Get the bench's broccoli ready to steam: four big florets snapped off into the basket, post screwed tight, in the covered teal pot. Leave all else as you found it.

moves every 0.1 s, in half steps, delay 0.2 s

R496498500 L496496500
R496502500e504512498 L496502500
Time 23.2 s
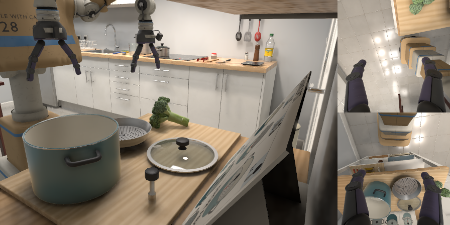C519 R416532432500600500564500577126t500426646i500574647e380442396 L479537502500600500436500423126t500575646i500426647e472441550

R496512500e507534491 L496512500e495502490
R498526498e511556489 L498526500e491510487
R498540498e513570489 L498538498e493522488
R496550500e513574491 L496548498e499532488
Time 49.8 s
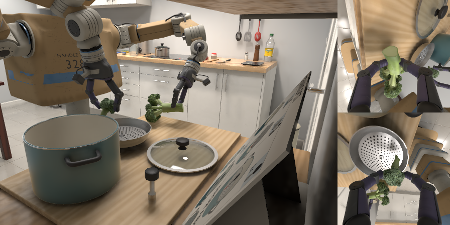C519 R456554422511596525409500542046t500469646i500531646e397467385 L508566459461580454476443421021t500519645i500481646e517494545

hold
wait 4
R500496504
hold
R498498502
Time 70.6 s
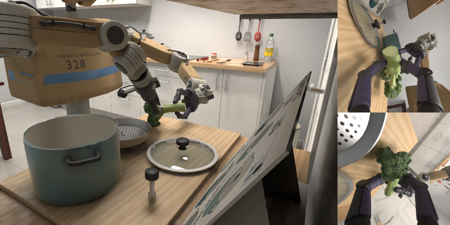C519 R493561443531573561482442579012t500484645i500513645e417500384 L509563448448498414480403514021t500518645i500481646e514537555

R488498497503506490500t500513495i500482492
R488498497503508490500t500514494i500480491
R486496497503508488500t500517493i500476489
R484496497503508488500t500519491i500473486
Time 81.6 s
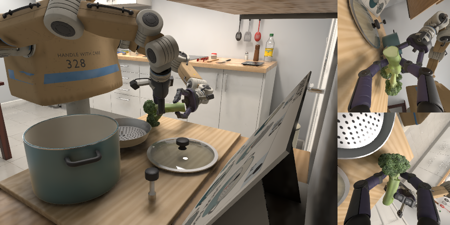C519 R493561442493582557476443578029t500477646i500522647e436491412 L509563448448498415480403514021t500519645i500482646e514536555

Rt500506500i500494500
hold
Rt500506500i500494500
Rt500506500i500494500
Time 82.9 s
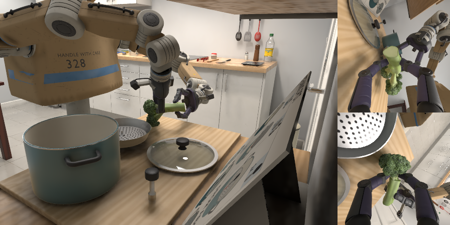C519 R492561441492582557475443578013t500486646i500515646e436492413 L509563448448498415480403514021t500519645i500482646e514536555

R492496499
R490494497
R486494497
R484494495
R481492493
R481492491
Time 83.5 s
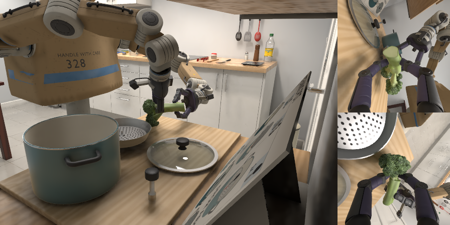C519 R491560441492582557475443578012t500485646i500515646e435491411 L509563448448498415480403515021t500519645i500482646e514536555

R481492491
R481492493502502502500
R479492493
R481492493 Lt500468483i500542472
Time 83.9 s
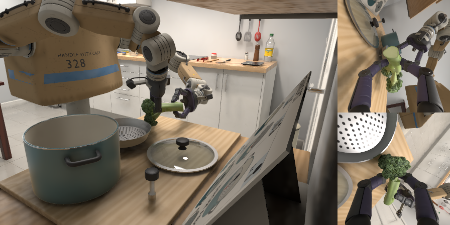C519 R490560440493582557475443578012t500485646i500514646e434490408 L507562447447497415481403515021t500520645i500482646e514536554

hold
hold
R486494497t500513495i500482492
Rt500523488i500469482
Rt500531481i500459471
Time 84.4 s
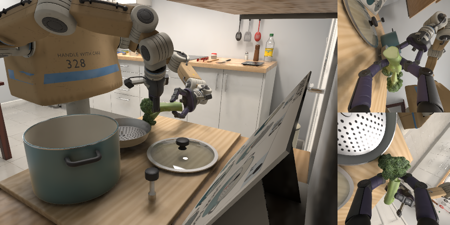C519 R489559439493581558476443578012t500485646i500513646e433489407 L507562447447497415481403515021t500520646i500483646e514536554

Rt500531481i500459471
Rt500531482i500459471
hold
R486494495
hold
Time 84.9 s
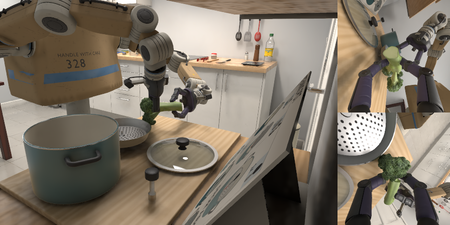C519 R489559439493581558476443578009t500487645i500512646e433489407 L507562447447497415481403515021t500520646i500483646e514536554

R483494493
R481494491
R479496489
R477496488
R477496488
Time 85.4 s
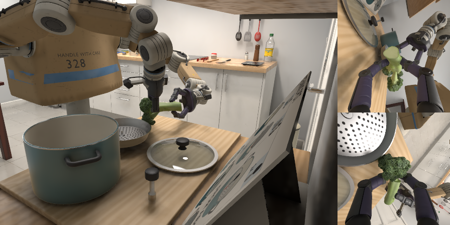C519 R488559439493581558476443578009t500487645i500512646e432489406 L506562447446497416481403515021t500520646i500483646e514536554

R479496489
R492494497t500523486i500468477 Lt500478488i500526483
R494496498t500521488i500471480 Lt500505505i500492508
Rt500516492i500477487
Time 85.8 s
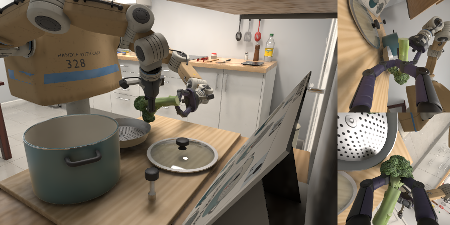C519 R485559437492581558476442578000t500494642i500504642e431488403 L509563448448498415480403514000t500508641i500498639e514536555

Rt500510496i500485493 Lt500502503i500495505
Rt500508497i500488495 Lt500497501i500501502
Ri500487494 Lt500495500i500504500
Rt500510496i500486493 Lt500495500i500504500
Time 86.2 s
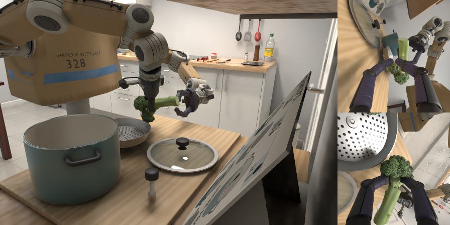C519 R485559437492581558476442578000t500494643i500504643e431488403 L509563448448498415480403514002t500510646i500492646e514536555

Rt500511495i500485492 Lt500494497i500510495
Rt500512494i500483491 Lt500493496i500511494
Rt500512494i500482490 L498494498502502500500t500504499i500499498
Rt500513494i500481490 L498490496504506498500t500518501i500481501
Rt500514493i500480489 L495486492506508498500t500524501i500473501
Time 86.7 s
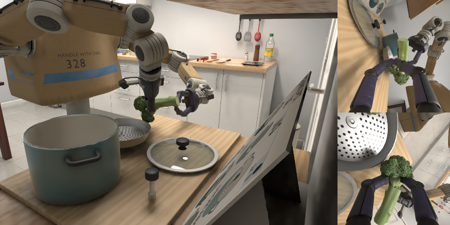C519 R485559437492581558476442578000t500495644i500504643e431488403 L509563448448498415480403514000t500507645i500495646e514536555

L495482490506510498500
L495480488508512497500t500510500
L497478488508512497500
L495478488508514497500
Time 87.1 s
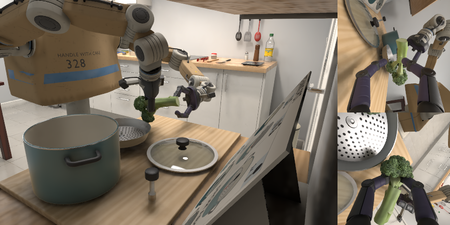C519 R485559437492581558476442578000t500495644i500504643e431488403 L509560446443502418480403512043t500531646i500471647e515532550

L495480488508514495500
L495480486510512495500
L493480486510512497500
L491480485508512497500
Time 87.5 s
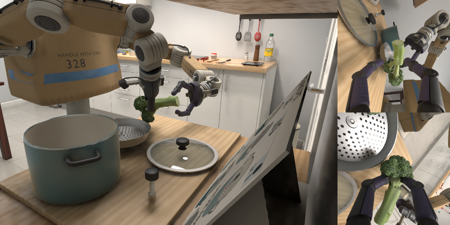C519 R485559437492581558476442578000t500495644i500504643e431488403 L509557444435508425478403508048t500533646i500468647e515526543

L487484483506510498500
L481490481506508498500
L478492480504506498500
L476496478
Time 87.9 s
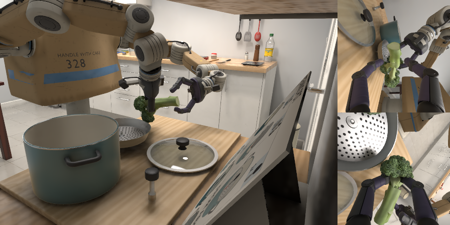C519 R485559437492581558476442578000t500495644i500504643e431488403 L507554440429513431478403504048t500533646i500468647e514523535

L475500482
L481500487
L488500495
hold
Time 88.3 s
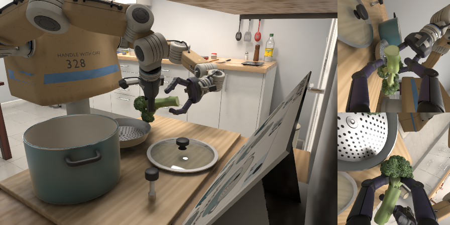C519 R485559437492581558476442578000t500495644i500504643e431488403 L502554436428515433477403503048t500533646i500468647e513523532

hold
Lt500496500i500504500
Lt500494500i500505500
Li500505500
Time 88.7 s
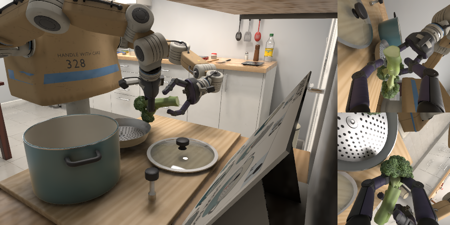C519 R485559437492581558476442578000t500495644i500504643e431488403 L502554435428515433477403503047t500532646i500468647e513523532

Lt500494500i500505500
Lt500494500i500505500
Lt500494500i500505500
Lt500494500i500505500
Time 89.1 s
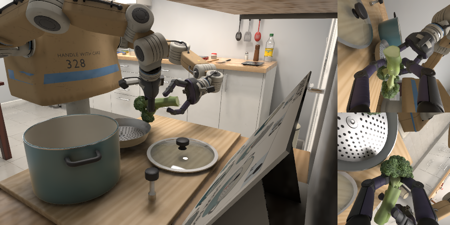C519 R485559437492581558476442578000t500495644i500504643e431488403 L502554435428515433477403503033t500524646i500475647e513523532

Lt500494500i500505500
Lt500496499i500504499
Rt500515492i500478487 Lt500484493i500523491
Rt500518489i500474483 Lt500473486i500539479
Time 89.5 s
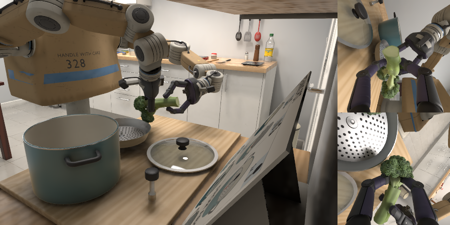C519 R485559437492581558477442578000t500495644i500504643e431488403 L502554435428515433477403504026t500520647i500477647e513523532

Rt500520488i500472481 Lt500468482i500545472
Rt500522486i500469478
Rt500525484i500466475 Li500545473
Rt500526483i500465474
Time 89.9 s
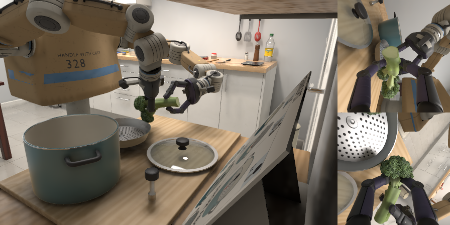C519 R485559437492581558477442578000t500495644i500503643e431488403 L502554435428515433477403503022t500517645i500479646e513523532

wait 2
R498494500t500516491i500477486 L498498504
R500492500500502498500t500503499i500496498 L501500508498498502500
R504490504500500498500t500498500i500502500 L503502512496494502500
R506490506498498500500t500496500i500504500 L503506516494492504500
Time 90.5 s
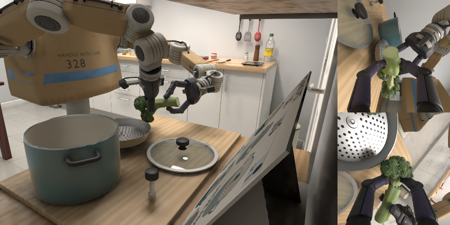C519 R486559436492581558477442578000t500495644i500503643e431488403 L502554435428514432477403504022t500517645i500479646e513524532

R509494509496498502500t500488500i500512501 L505506520492492507500
R511498511496496502500t500488501i500513502 L506510524494492506500
R513500513498496502500t500490501i500512502 L508510523494490506500
R513502515t500495501i500507502 L508510523492488507500
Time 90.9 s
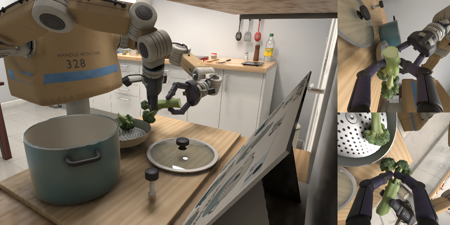C519 R488558438491582556476443579008t500486645i500511644e434488410 L504556439431509428481402506022t500517645i500479646e514528539

R511504515500502500500i500504501 L508510523492488507500
R511504513500504498500 L508508522492490507500
R509504511502506496500 L507508520492492507500
R507504510504508494500i500501500 L505506516494492506500
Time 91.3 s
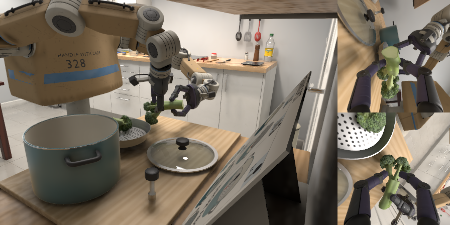C519 R492558441490582556476443579025t500479646i500520646e437491415 L507559443438502422484402510022t500517645i500479646e514533547

R504502506506510494500 L501504510496494504500
R502500504506512494500 L498500506
R498498502504508496500 L498500504498498502500
hold
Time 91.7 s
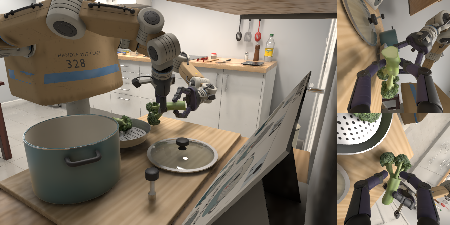C519 R495560443497581559479442579026t500478646i500521646e436492411 L508561446442497419488402513022t500517645i500479646e513536550

L496496500500500500500
hold
hold
hold
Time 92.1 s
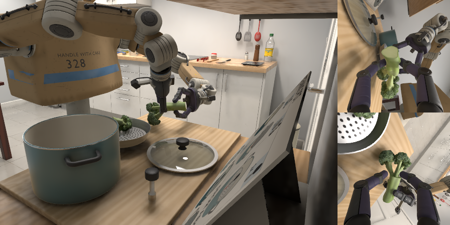C519 R495560443499580559480442579026t500478646i500521646e435492410 L508561446442496419488402513022t500517645i500479646e513536550

hold
hold
L496496498
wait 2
R494498500
R492494499498500498500t500497500i500503500 L496494500502498502500
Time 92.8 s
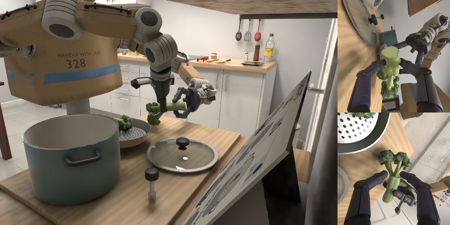C519 R495560443499580559480442579026t500478646i500521646e435492410 L508561446442496419488402513022t500517645i500479646e513536550

R492488495496498496500 L496494500506492504500
R491478489489496493500t500497500 L494494502513484507500
R487470485483494489500 L494492502517476513500
R487460483479490487500 L494490500521470518500
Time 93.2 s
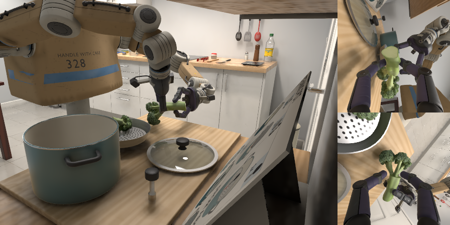C519 R494558441500583556477445581032t500475646i500524646e434489408 L508561446447499415490401507022t500517645i500479646e514535554

R487454485473488484500 L494490500526466520500
R489452491468486480500 L494488500528464520500
R490452497466486480500 L494490500528464520500
R492456505464486481500 L494490500528464520500
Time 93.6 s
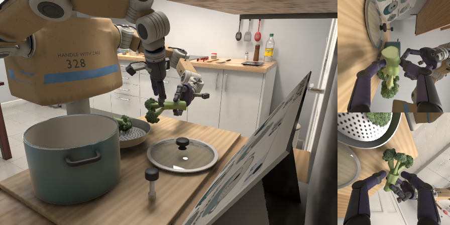C519 R493549438507592539464466587033t500475646i500524646e429478408 L508559446470509405506401489021t500517645i500479646e515533566

R495460508462486479500 L496488498528462522500
R497468510464486479500 L496490498528462520500
R497476510466486480500 L496490496530464520500t500471485i500545472
R497482508471486482500 L496488496530464520500
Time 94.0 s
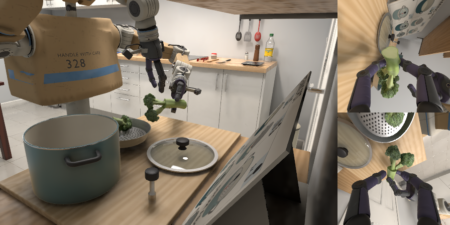C519 R493540439521597512451500587033t500475646i500524646e424467413 L508558446496529404529409471021t500517645i500479646e515529569

R497490508473488484500 L496490498530464520500
R499496508475490484500 L496490496528462522500
R499498508477490486500 L496490496528462522500
R497500508479492487500 L498490496528464520500
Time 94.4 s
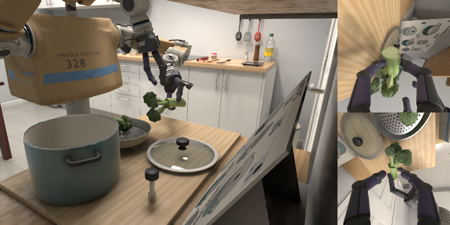C519 R493538440531595496445521581033t500475646i500524646e422462418 L508557446513546412549420465022t500517645i500479646e518521560

R499502508481492487500 L498490496527468518500
R498502506485494491500 L498490496523472514500
R496500504489496493500 L498492498517478511500
L498496498511488507500
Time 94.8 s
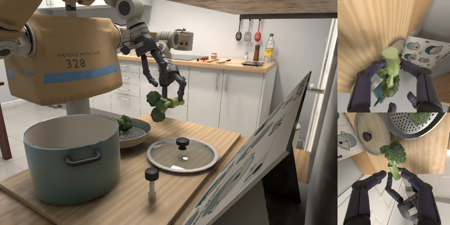C519 R494539441539591485443537573033t500475646i500524646e422460422 L508556445525563427567434466022t500517645i500479646e518508544

R498498502498498498500
hold
L498496502502500500500
hold
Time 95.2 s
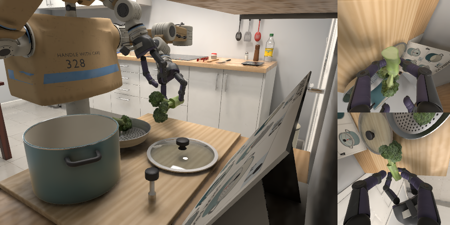C519 R494539442541589483443540571033t500475646i500524646e422460423 L509556445527567431571438467022t500517645i500479646e517505540

L496498500
hold
hold
L496496500
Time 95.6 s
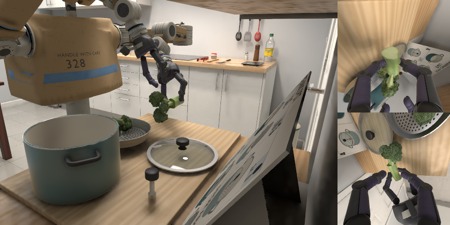C519 R494539442541589483443540571033t500475646i500524646e422460423 L509556445527568432571438467022t500517645i500479646e517505539

R498498500
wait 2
R498500498
R500506496500500498500
R501514492500498496500
R501520488502498496500 Li500546471
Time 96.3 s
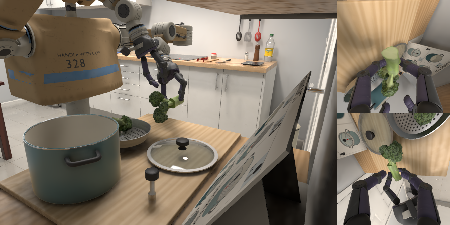C519 R494540441542589483443540571033t500475646i500524646e423460423 L509556445527568432571438467022t500517645i500479646e517505539

R503526486502498496500
R503528486
R505528486500498498500
R505524488
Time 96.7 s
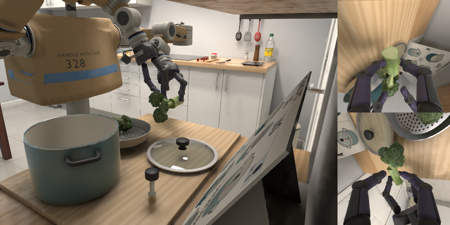C519 R496546438544588484443541571033t500475646i500524646e424463419 L509556445527568432571438467021t500517645i500479646e517505539

R503520490
R502514494
R500508496
R498504498
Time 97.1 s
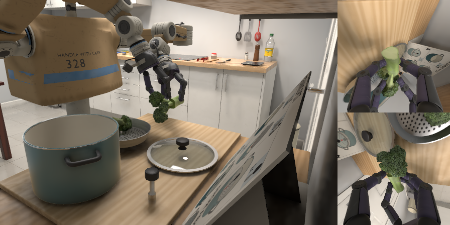C519 R497551436545588485442541570033t500475646i500524646e426466417 L509556445527568432571438467021t500517645i500479646e517505539

R498500498
hold
Rt500505500i500495500
hold
Rt500505500
